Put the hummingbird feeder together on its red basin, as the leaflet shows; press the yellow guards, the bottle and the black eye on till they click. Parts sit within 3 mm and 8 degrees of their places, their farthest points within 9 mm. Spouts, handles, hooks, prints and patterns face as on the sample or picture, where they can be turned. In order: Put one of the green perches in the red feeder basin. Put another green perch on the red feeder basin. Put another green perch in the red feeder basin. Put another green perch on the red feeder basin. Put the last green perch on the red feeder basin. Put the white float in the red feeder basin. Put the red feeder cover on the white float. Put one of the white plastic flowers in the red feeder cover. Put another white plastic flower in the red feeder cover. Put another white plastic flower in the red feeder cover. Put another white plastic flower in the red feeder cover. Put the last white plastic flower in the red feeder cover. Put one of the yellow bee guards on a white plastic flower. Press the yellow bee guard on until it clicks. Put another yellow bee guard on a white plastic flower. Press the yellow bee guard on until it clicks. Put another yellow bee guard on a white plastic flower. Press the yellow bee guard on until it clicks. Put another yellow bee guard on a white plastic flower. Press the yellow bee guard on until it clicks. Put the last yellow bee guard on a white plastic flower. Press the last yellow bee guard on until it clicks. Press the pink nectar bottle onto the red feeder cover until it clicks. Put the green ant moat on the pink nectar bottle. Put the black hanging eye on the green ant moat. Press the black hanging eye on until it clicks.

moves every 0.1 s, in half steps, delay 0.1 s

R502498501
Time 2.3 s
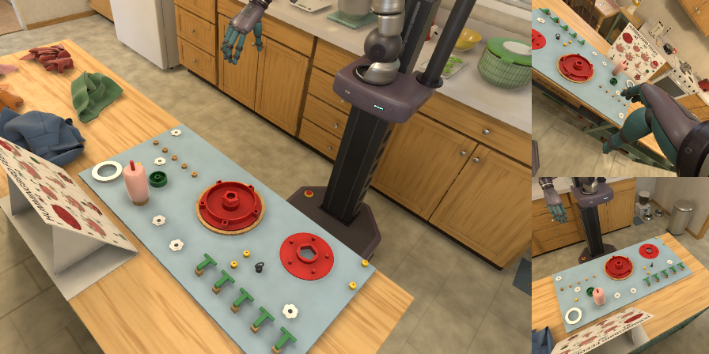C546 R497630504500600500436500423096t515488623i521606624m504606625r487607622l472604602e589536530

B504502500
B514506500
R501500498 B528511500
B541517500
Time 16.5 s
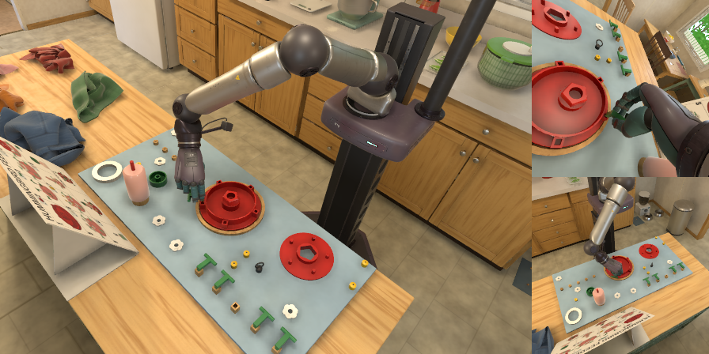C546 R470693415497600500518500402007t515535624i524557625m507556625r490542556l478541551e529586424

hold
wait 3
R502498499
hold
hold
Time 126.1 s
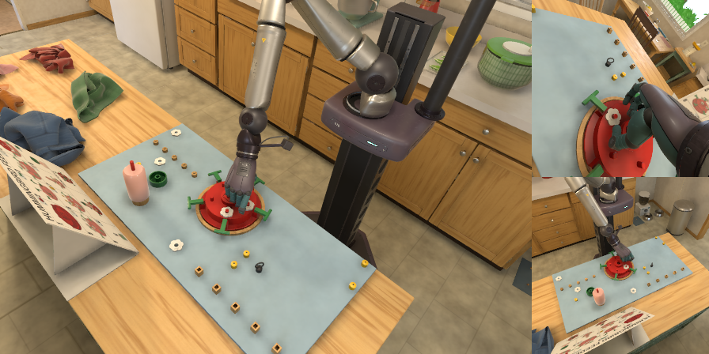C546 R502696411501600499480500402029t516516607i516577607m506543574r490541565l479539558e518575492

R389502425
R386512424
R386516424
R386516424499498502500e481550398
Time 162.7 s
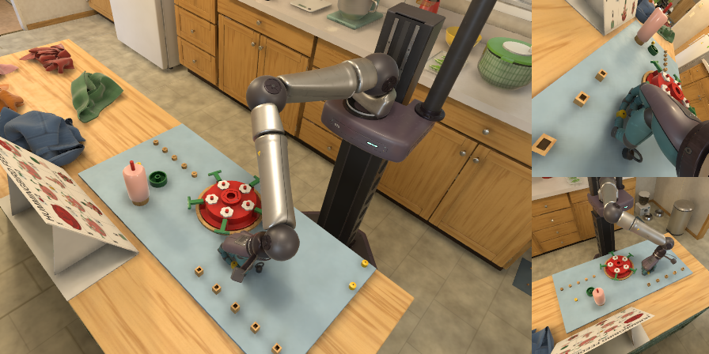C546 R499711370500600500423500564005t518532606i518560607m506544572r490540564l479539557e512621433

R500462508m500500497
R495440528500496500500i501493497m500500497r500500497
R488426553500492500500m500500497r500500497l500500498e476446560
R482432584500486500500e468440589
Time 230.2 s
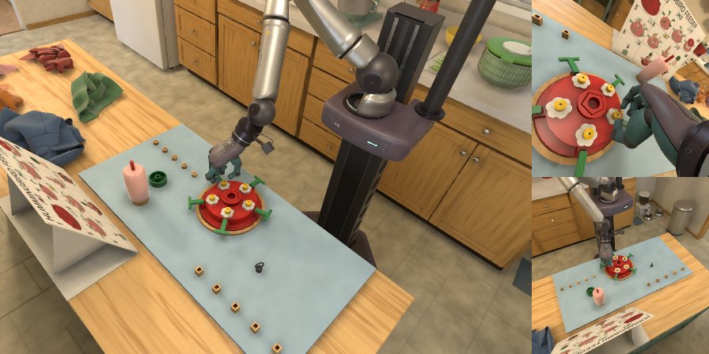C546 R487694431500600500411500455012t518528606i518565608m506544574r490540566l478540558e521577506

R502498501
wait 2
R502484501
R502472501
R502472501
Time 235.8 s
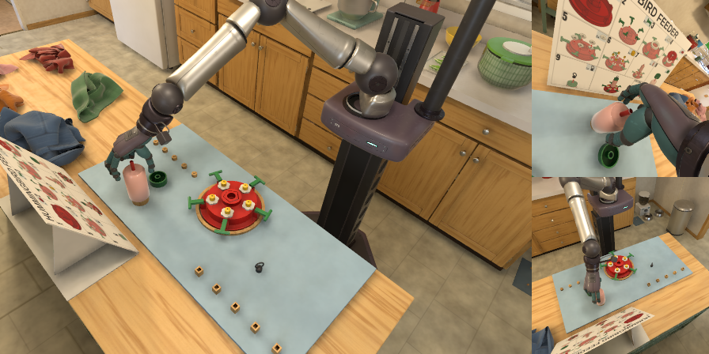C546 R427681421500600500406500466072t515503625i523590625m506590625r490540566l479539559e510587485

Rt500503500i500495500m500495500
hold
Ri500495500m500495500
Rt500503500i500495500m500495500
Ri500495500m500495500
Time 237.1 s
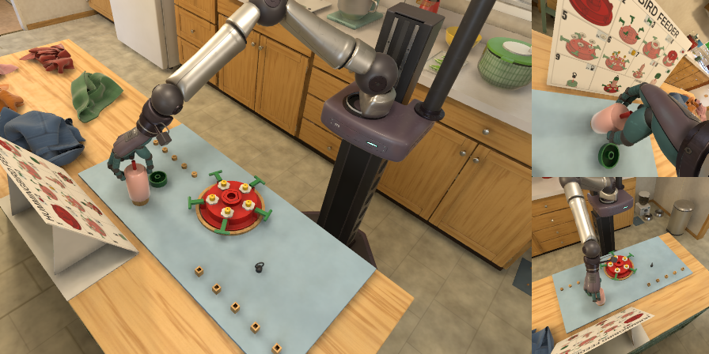C546 R426681421500600500406500466053t515509624i524577625m506577625r490540566l479539559e510587485

R504480501t503542489i498480495r500500497
R504462501t504544487i498476494m499477492r500500497l501501497
R506440500r500500497
R515424500r500500497l501501498e520464518
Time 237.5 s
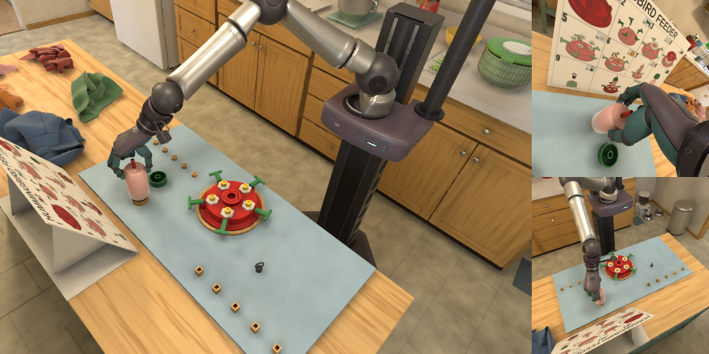C546 R427680421500600500406500466050t515512624i524577625m505577625r490540562l479539556e510586485

R544416497m500478493r500500497l500500498
R577418498500502500500
R613438497r500501498l500500498
R633460496500504500500e576400495
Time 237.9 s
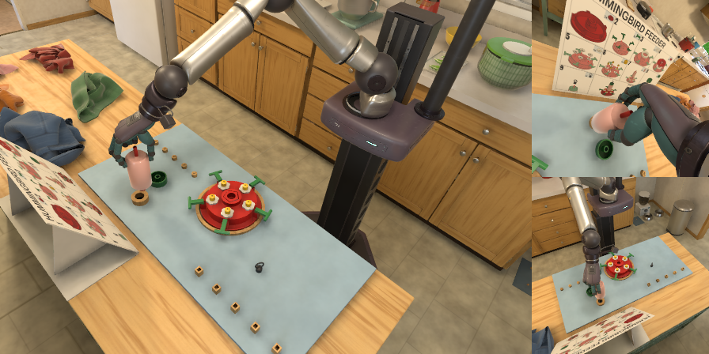C546 R432667421500600500406500466050t515512624i525576625m506577625r490540559l479540553e516577488

R642480496e578406487
R644488497501504498500r499501499l500501499e580414480
R646488495501504498500e584418472
R646490495501504498500e586424471
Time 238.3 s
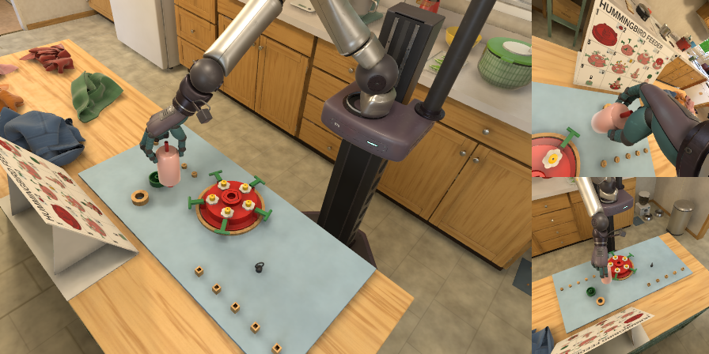C546 R453662420499600500405499468050t515512624i525576625m506577625r490541557l479540552e528560486

R646488495500504500500r500501499l500501499e588432472
R644492497500504500500
R635502498500504500500
R623514497
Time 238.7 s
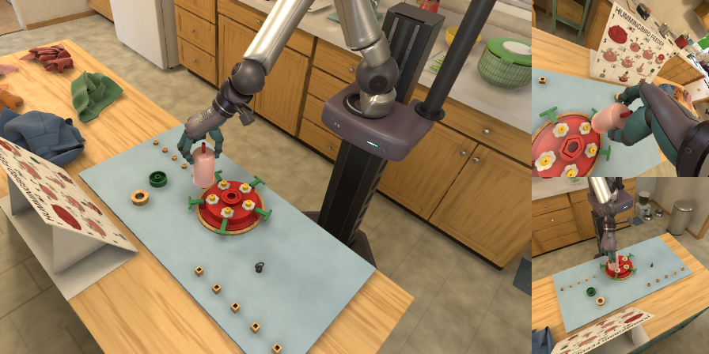C546 R477660419499600500405499470050t515512624i525576625m506577625r490542556l478542551e543548481

R585528498501502498500
R548534498
R518528501
hold
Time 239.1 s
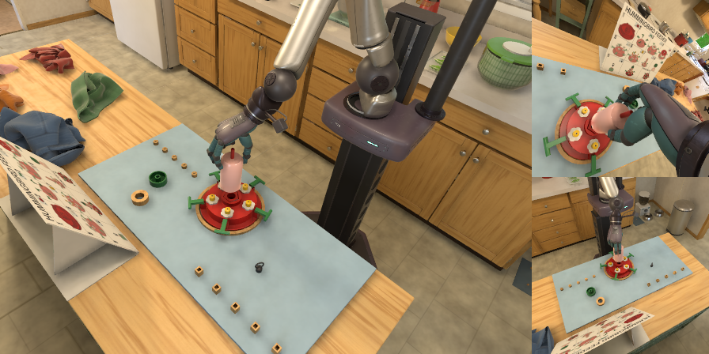C546 R493663418499600500404500471050t515512624i525576625m506577625r490542556l478542551e550544477

hold
hold
hold
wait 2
Rt505544487i496477494r500501500
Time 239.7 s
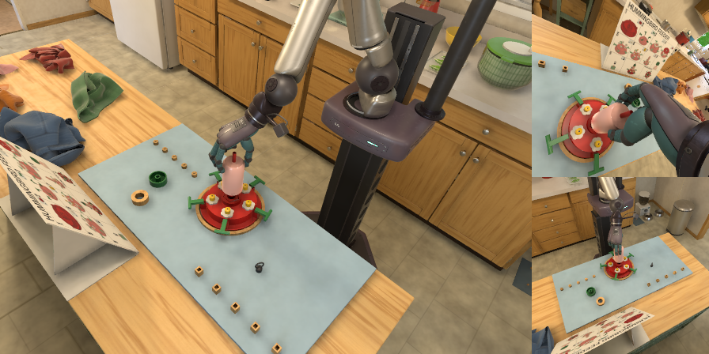C546 R493666419500600500404500471050t515512624i525576625m506577625r490542556l478542551e548545477

R499498502
hold
hold
R501500502
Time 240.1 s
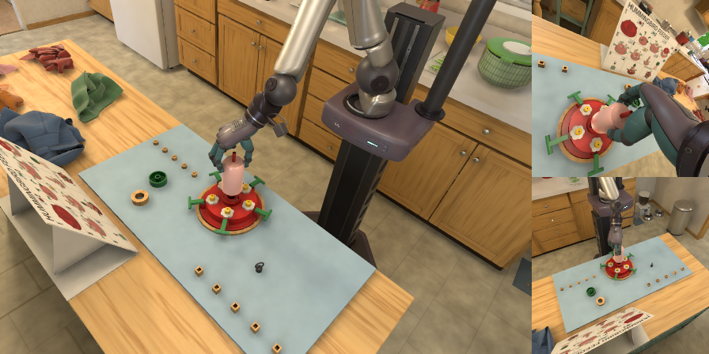C546 R493666419500600500404500471050t516512625i523576625m506576625r490543556l478542551e548545477

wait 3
R501498502
hold
hold
R499500502
R499504502501500498500
R498508501t502544487
R498510499503500497500
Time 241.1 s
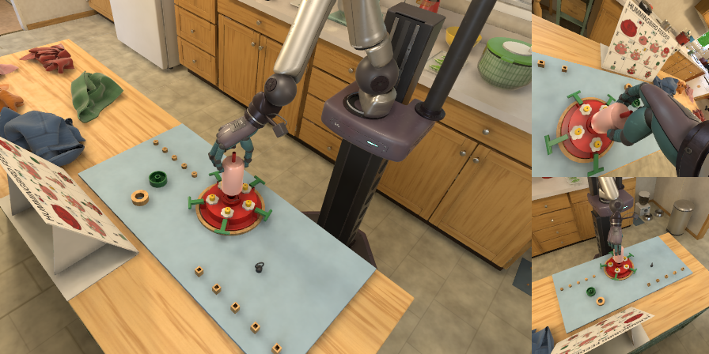C546 R493666419500600500404500471050t516512625i523576625m506576625r490543556l478542551e548546477

R498510499
R500512500
R500512500
R502514501
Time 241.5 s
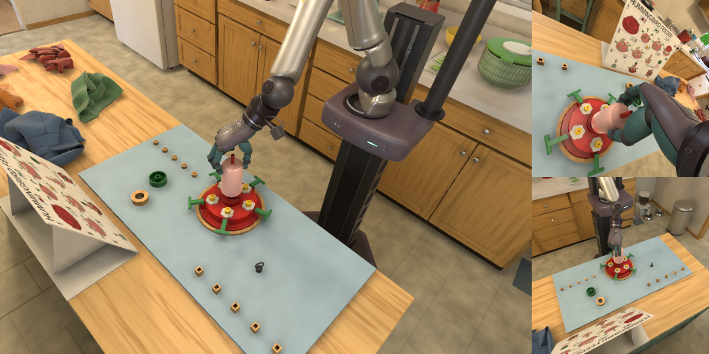C546 R493668419502600502404502471050t516512625i523576625m506576625r490543556l478542551e545547477

R501512502
R501514502
R501514502
R501514502
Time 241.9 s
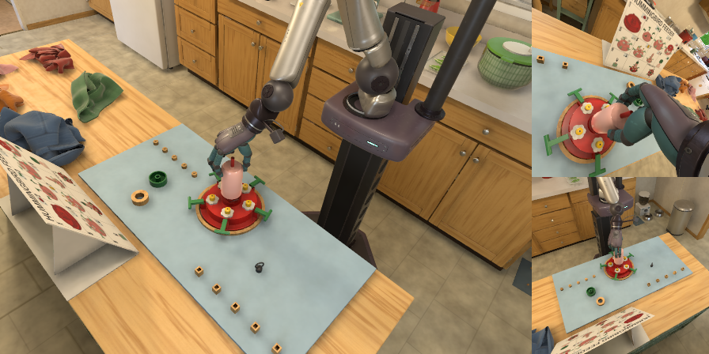C546 R493670419502600502404502471050t516512625i523576625m506576625r490543556l478542551e543548476

R501514502
R501514502
R502514501
R501516502
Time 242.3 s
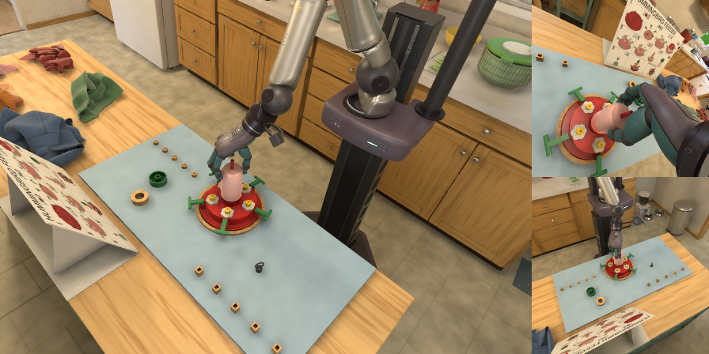C546 R492672419502600502404502471050t516512625i523576625m506576625r490543556l478542551e541549476

R501520502t502544487
R501524502
R501526502t504544487i499477495
R500500500
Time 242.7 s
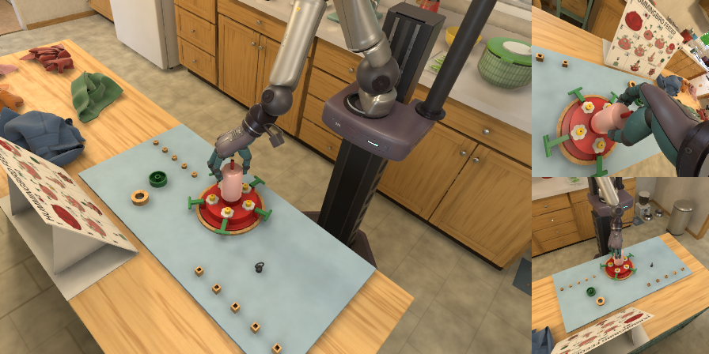C546 R492673418501600501404502471050t515511624i523576625m505576625r490543556l478542551e540550476

R501498502
hold
hold
hold
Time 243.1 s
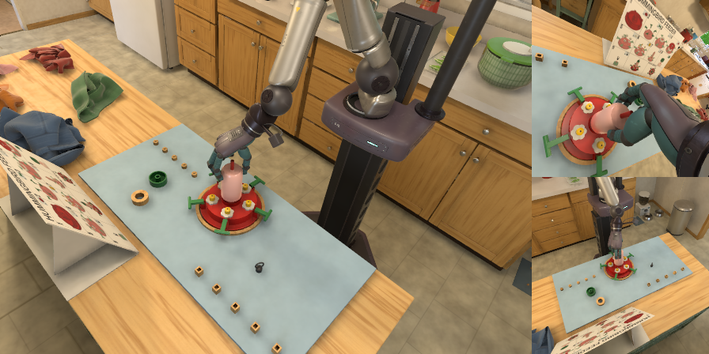C546 R492673419502600502404502472050t516511624i525575625m506575625r490543556l478542551e541550476

hold
Rt502537491i497482496m500483495
Rt500515499i499493499m500493499
R503500503t500499500i500501500m500501500
Rt500497500i501503500m500503500
Rt500496500i500505500m500505500
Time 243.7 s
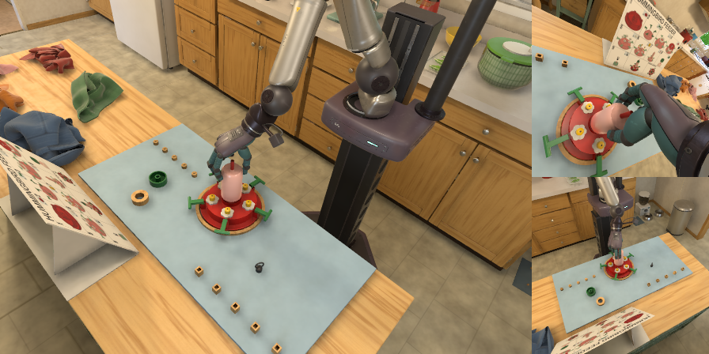C546 R492673419502600502404502471052t516509625i524576625m506576625r490543556l478542551e541550476

Rt500492499i500512500m500512500r500498504l500499501
R502500501t499495500i499511500r500499504l501498505
R502500501t499499500i499506500m500506500r500497504l500498504
R502496501r500499505l501499506
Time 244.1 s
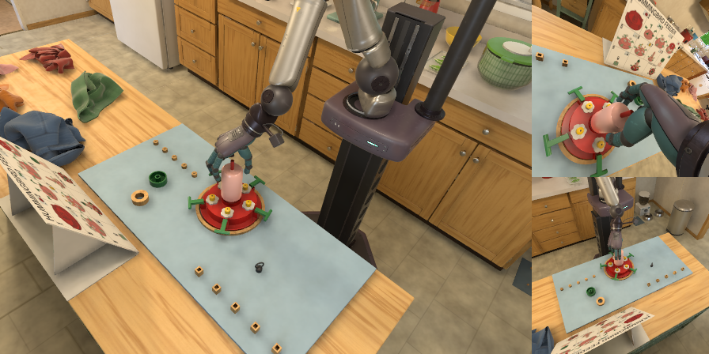C546 R493673419502600502404502471069t516503624i524587626m506587625r490541559l478541552e541550476

R502478501t500503500r500499505
R499452502l501500504
R488424507r500500502l500500502
R472408513r500500502l500500502
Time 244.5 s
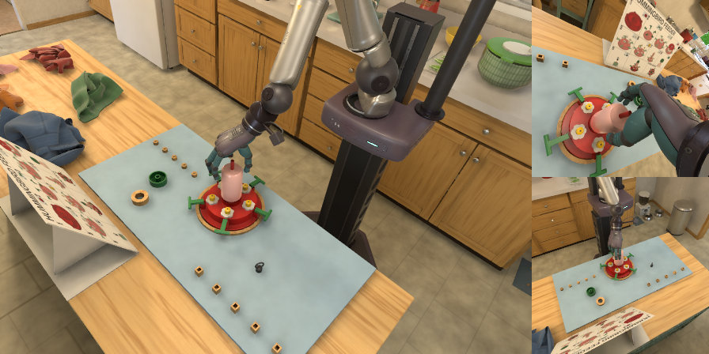C546 R493670419502600502404502471068t515505624i524588626m506588625r490540564l479539558e543548476

R442440524498498499500t500501500i500499500r500500501e523488529
R414490535e467518531
R393540544498496499500e423544527
R384566548e408558521
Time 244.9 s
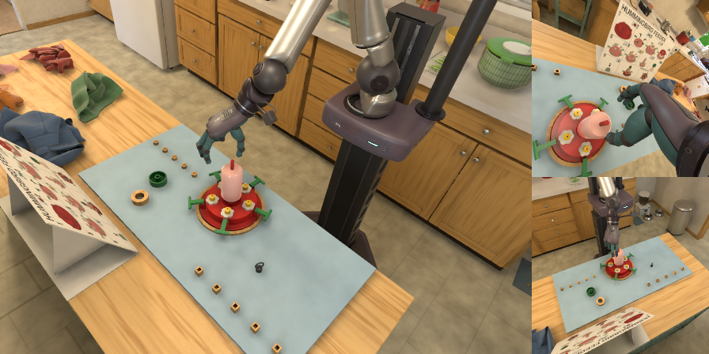C546 R485660421502600501404502471067t515506624i524587626m506588625r490540566l479539560e549545479

R386574548499496502500e406568519
R388576547e410572520
R388574547499496504500e414578521
R388576547e417582524
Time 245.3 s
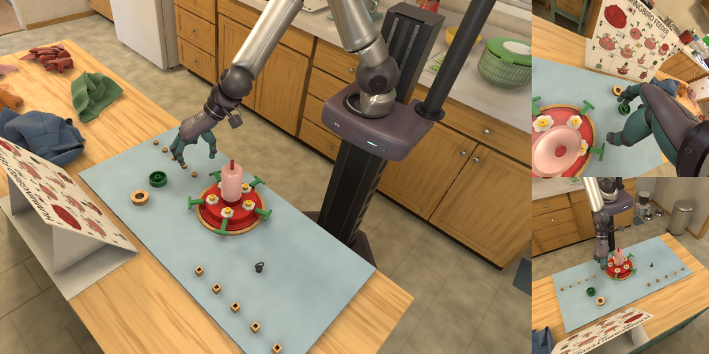C546 R466671429502600501405502469067t515506624i524587626m506588625r490540566l479539560e534555483

R388576547499496504500e423588527
R391576546e425596532
R398578543
R409580538499498502500
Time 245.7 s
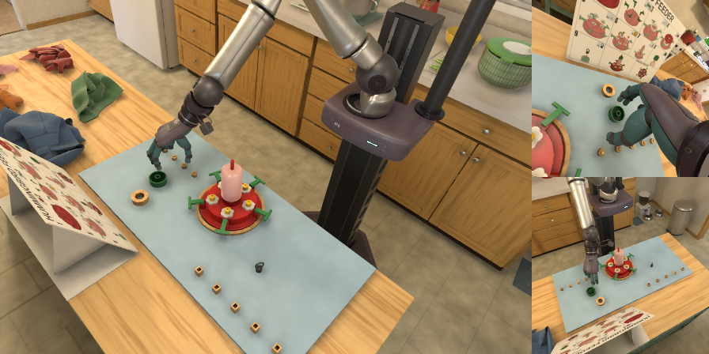C546 R448684436501600501406501467067t515506624i524587626m506588625r490540566l479539560e521569488

R437572527
R465558514
R488536505
R500516500499500502500
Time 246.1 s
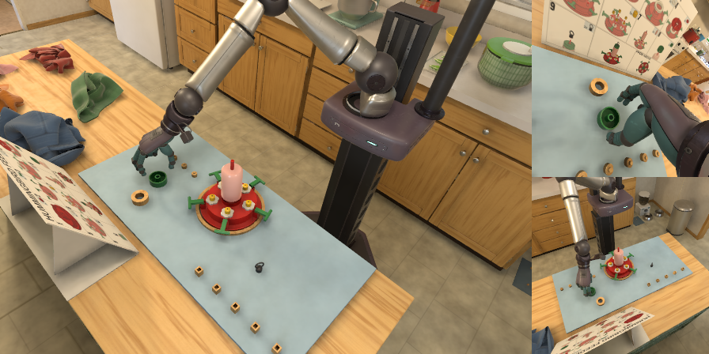C546 R435697441501600500406501466067t515506624i524587626m506588625r490540566l479539560e512584491

hold
hold
hold
hold
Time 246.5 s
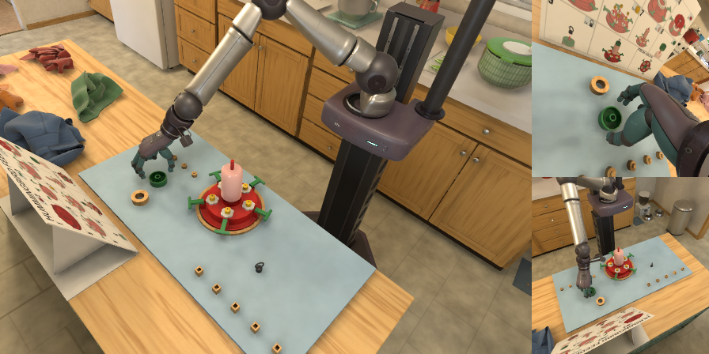C546 R435699441500600500406500466067t515506624i524587626m506588625r490540566l479539560e511585490

hold
hold
R504498499
hold
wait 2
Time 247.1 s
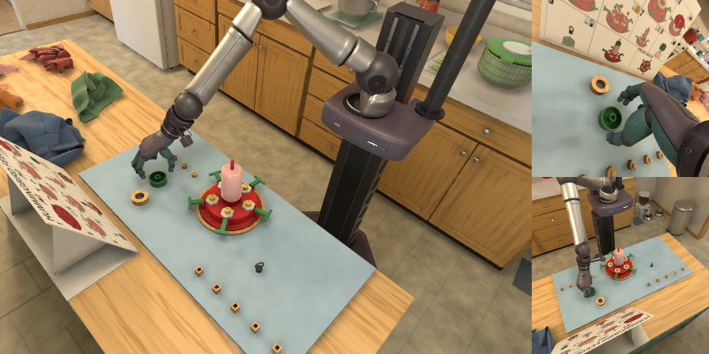C546 R435699441500600500406500466067t515506624i524587626m506588625r490540566l479539560e511585489

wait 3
R502512499
R502528499e490518489
R503536497
R503532497
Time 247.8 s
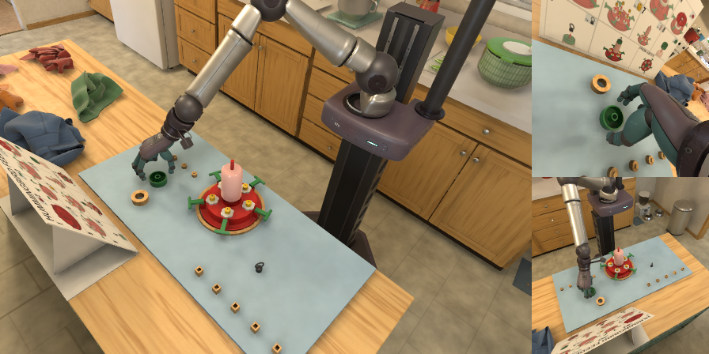C546 R435702441500600500406500466067t515506624i524587626m506588625r490540566l479539560e511585488

R504520499
hold
hold
Rt500505500i500495500m500495500
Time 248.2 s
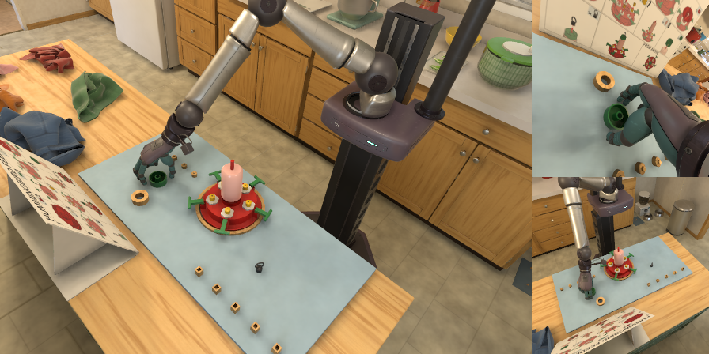C546 R435705441500600500406500466067t515506624i524587626m506588625r490540566l479539560e509588487

hold
Rt500505500m500495500
Rt500505500i500495500m500495500
Rt500504500i500495500m500495500
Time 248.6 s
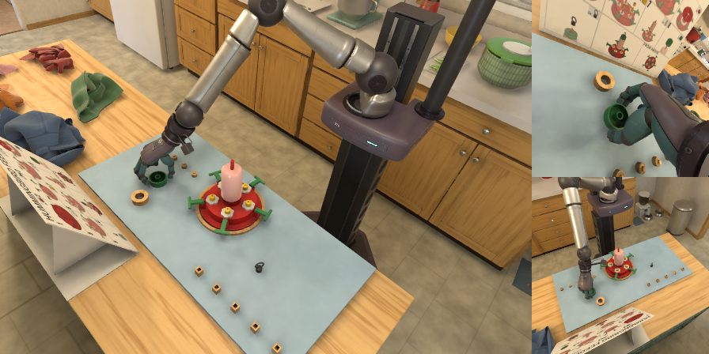C546 R435705441500600500406500466057t515511624i524583626m506583625r490540566l479539560e509588487

Rt500504500i500495500m500495500
Rt500504500i500495500m500495500
Rt500499500i500500499m500498500
Rt500505499i500498499m500498499l500500499
Rt501511499i500496500m500496499r500500497l500500497
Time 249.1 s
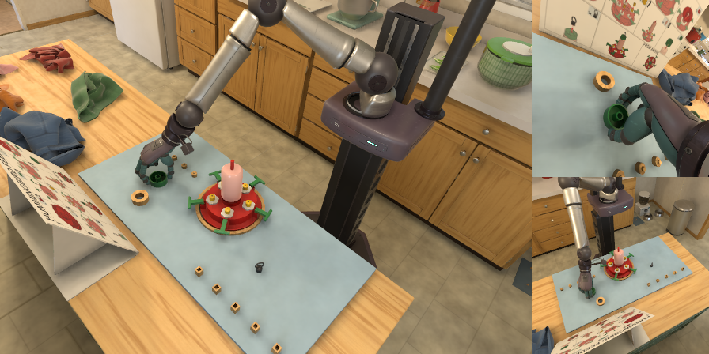C546 R435705441500600500406500466050t515513624i524578626m506578626r490540566l479539560e509588487

R502496501t501516498i499493500m500494498l501500497
R502478501r500500497
R506454500t500515498i499491499m500492498r500500497l501501498
R516418496r500500497l500500498
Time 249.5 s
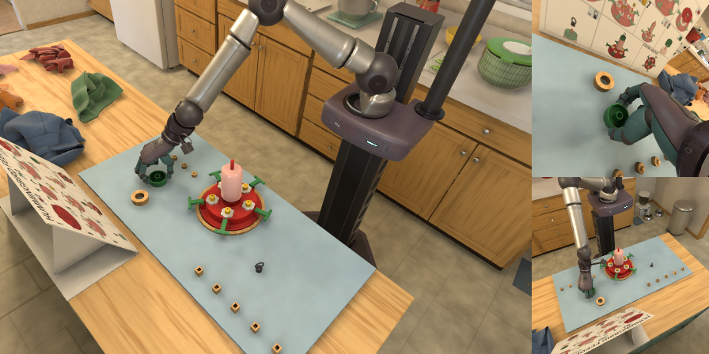C546 R435704441500600500406500466048t515515624i524578626m506578625r490540563l479539557e510588487

R532394490l500500498
R553382481t501515498r500500497l500500498
R576386470500502500500e567400497
R597398463r500501497l500501498e574398480
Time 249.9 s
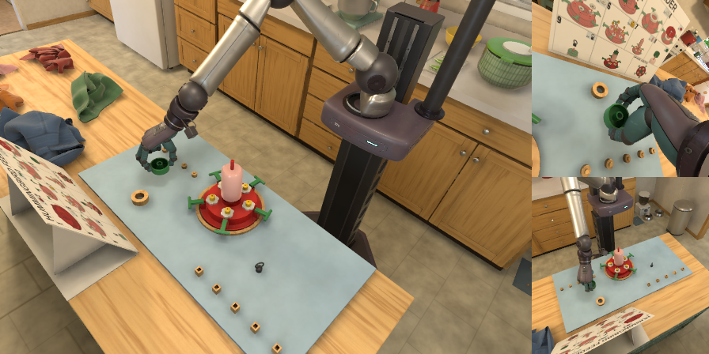C546 R440688439500600500406500466048t515515624i524577626m506577625r490540560l479540554e516577489

R610410459500504500500e580400470
R616420458
R619424457500504500500r499501499l500501498
R621426457
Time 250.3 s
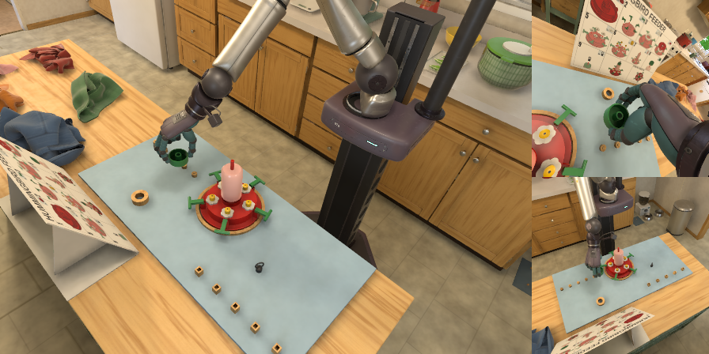C546 R457673432499600500405499468048t515515624i524577626m506577625r490541557l479541553e529560485

R621424457501504498500
R621424457501504498500t502515498r500501499e601436487
R619426457
R615438456501504498500
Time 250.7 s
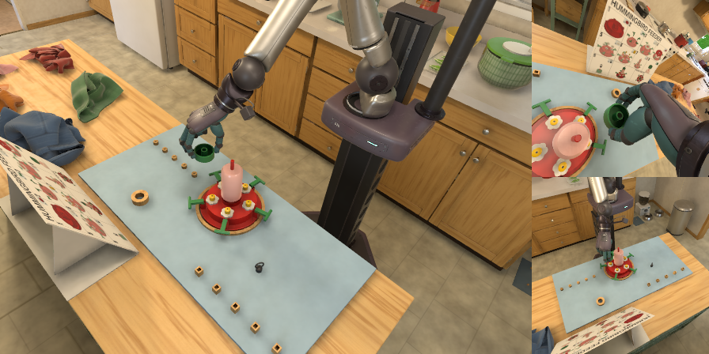C546 R476660425499600500405499470048t515515624i524577626m506577625r490542556l478542551e545547480

R606454460
R578484471
R545510485
R518520496
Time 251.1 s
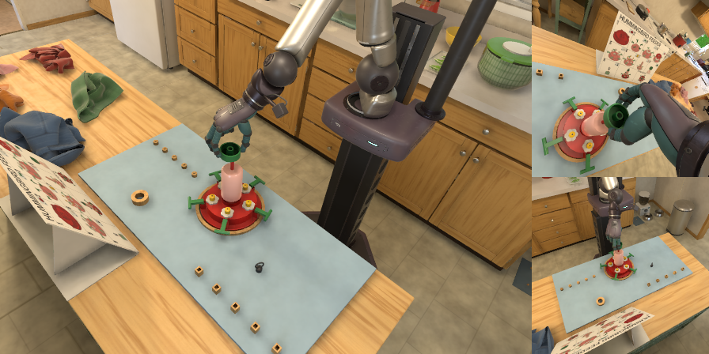C546 R492653419500600500404500471048t516515624i524577626m506577625r490542556l478542551e560540477

R504516499498500499500
hold
hold
hold
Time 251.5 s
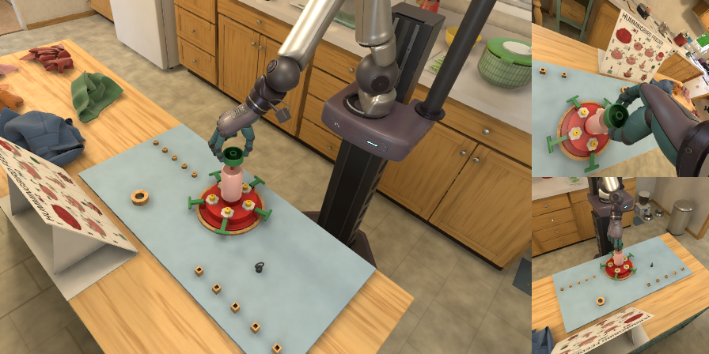C546 R493656418500600500404500471048t516515624i524577626m506577625r490542556l478542551e559540476

hold
hold
hold
R499500504
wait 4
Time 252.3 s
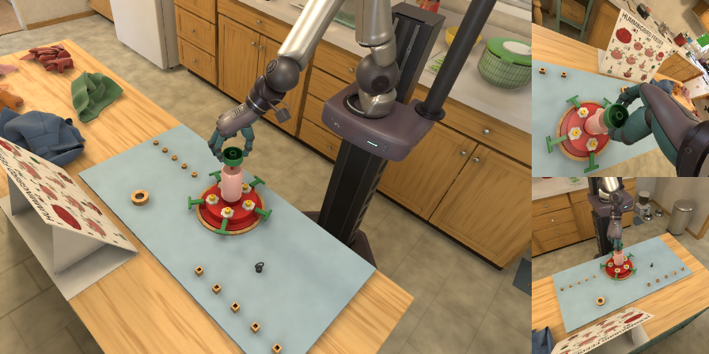C546 R493656419500600500404500471048t516515624i524577626m506577625r490542556l478542551e559540476

R501498502
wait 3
R501500502496500499500
R501502504494500498500
R499510504494500498500t500515498m500493499r500501499
R499516502
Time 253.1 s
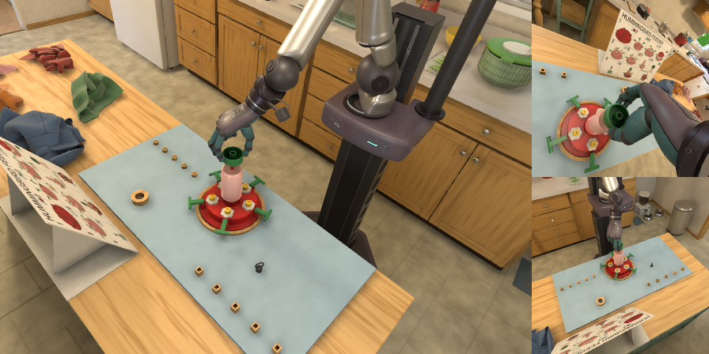C546 R493656419500600499404500471048t516515624i524577626m506577625r490542556l478542551e559540476

R500526500
R502532501e468512496
R501536502
R501534502
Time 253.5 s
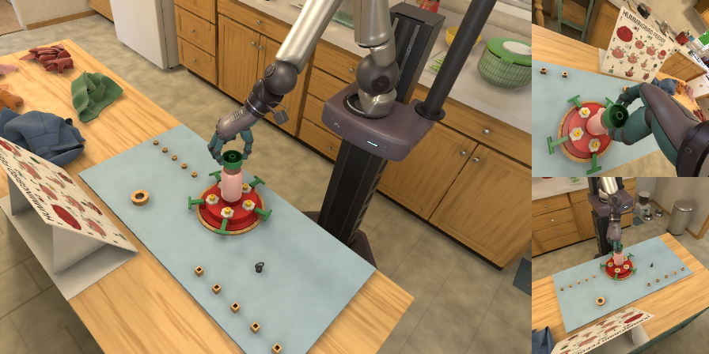C546 R493660419501600497404500471048t515515624i524577626m506577625r490543556l478542551e556542475

R501524502
hold
R502504501499500502500
hold
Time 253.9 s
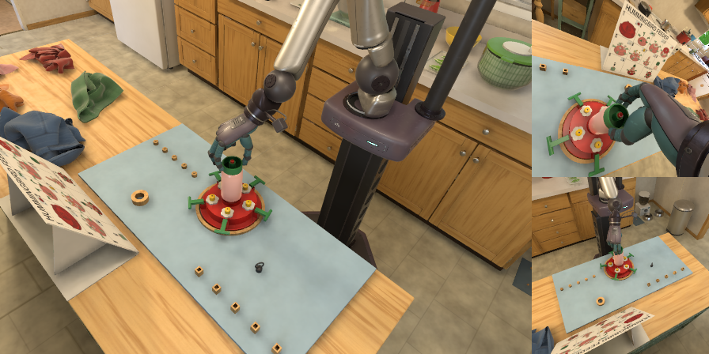C546 R493665419501600497404500471048t515515624i524577626m506577625r490543556l478542551e551544475

hold
hold
hold
Rt500508499i500496499m500496499
Rt501500500i500499500m500499500
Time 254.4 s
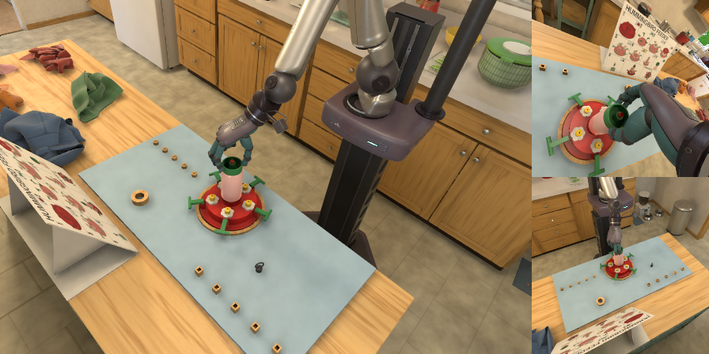C546 R493665419500600497404499471048t515515624i524577626m506577625r490543556l478542551e551544475

Rt500498500i500502500m500502500
Rt500496500i500504500m500505500
Rt500494500i500508500m500508500r500499502l500499501
Rt500495500r500498506l501497503
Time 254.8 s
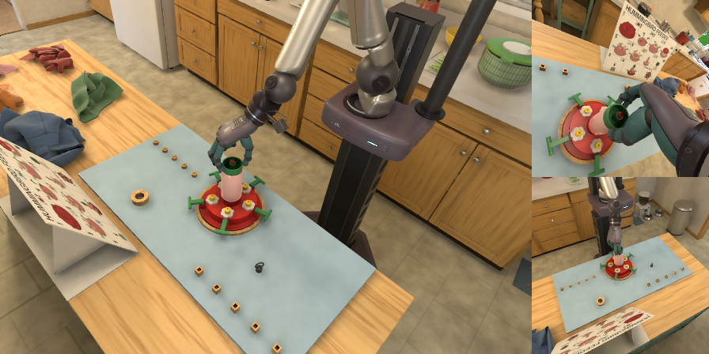C546 R493665419500600497404499471052t515512624i524579626m506579626r490543556l478542551e551544475

Rt500498500i500504500m500503500r500499504l501498505
Rr500497504
R501486502t500501500r500499505l500500502
R501466502l500501503
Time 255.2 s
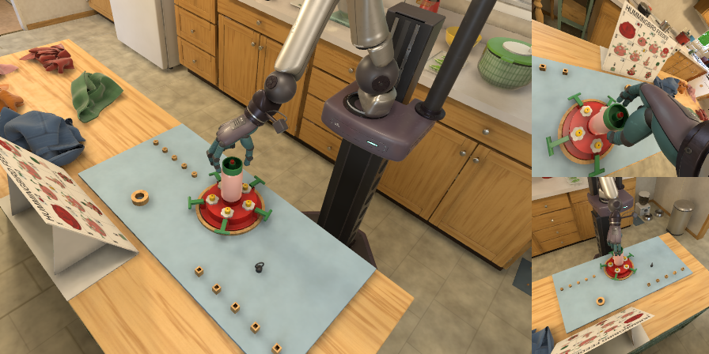C546 R493665419500600497404499471062t515508624i524585626m506585626r490541560l479539555e551544475

R505452489500508500500t500513500i500488500m500488500r500501504l500500504
R516454463500520500500
R529474437501532498500t500512500i500488500m500488500
R538502419501540498500t500509500i500494500
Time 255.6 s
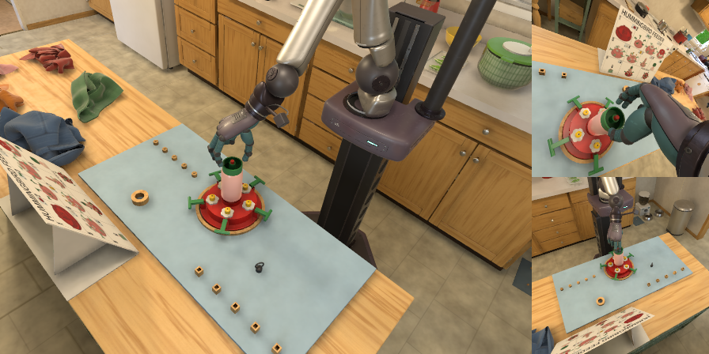C546 R494659417500600497403499475045t515517624i524577626m506576626r490540566l478539559e556541474

R541524414502544499500t500502500i500494500m500494500
R540534409502546499500t500502500
R541538407502548499500m500498499
R541538407502548501500t500507499i499496499m500497499r500500499l500500499e441556402
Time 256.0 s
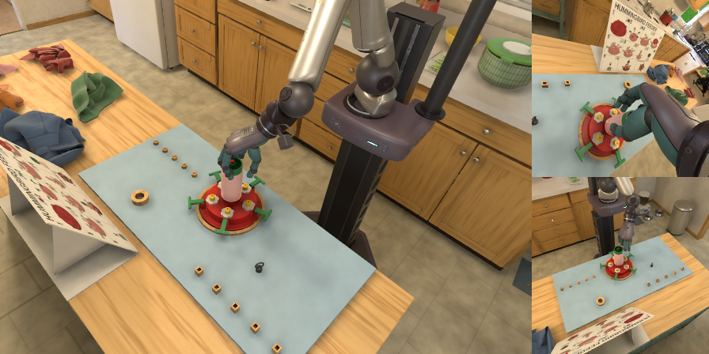C546 R500661403500600498400500498031t515523624i524569626m506569626r490540566l478539559e550545464

R542538410502548501500t500502500i500498500m500499500r499500500l501500500
R540538409502548501500t500507498i499496499m500496499r500500499l501500499
R542540410502548501500t500499500i500502500m500501500r500500501l500500501
R542546410502548501500
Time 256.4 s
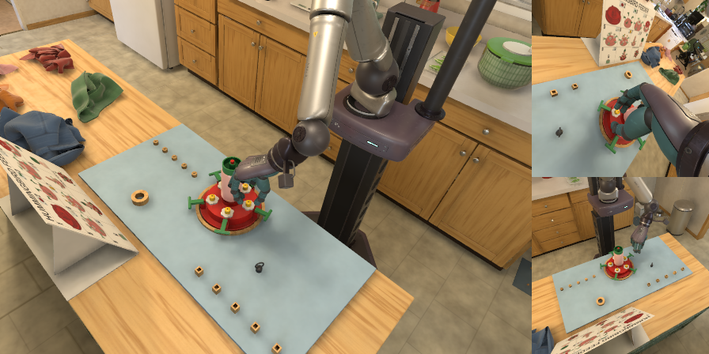C546 R506667388500600499403500525024t515527624i524566625m506566625r490540565l479539559e541554448

R541562414502544501500e480588389
R535582422502540501500t500498501
R526602441501532498500
R517614459500522500500
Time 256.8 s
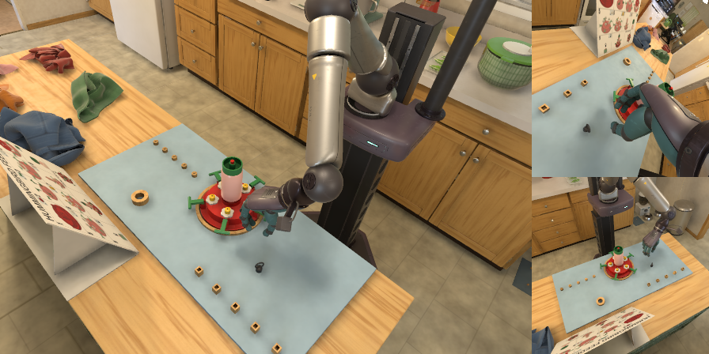C546 R512675375500600500412500547026t515527624i524568625m506568625r490540566l478539560e538568430

R511606480500512500500e489582441
R506582493500506500500e489562462
R502552501e491540481
hold
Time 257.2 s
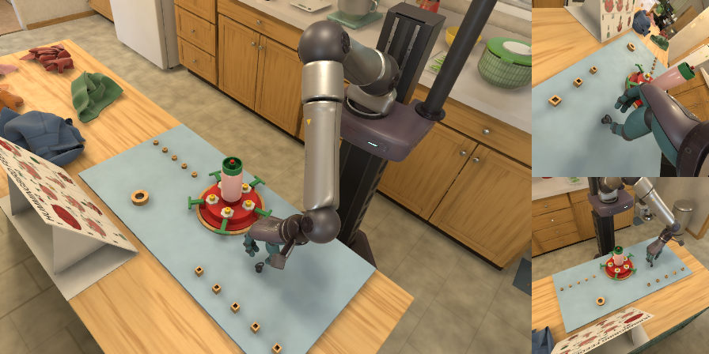C546 R515694368500600501419499558027t515526625i524568625m506568625r490540566l478539560e536582418

R499508502
hold
hold
hold
hold
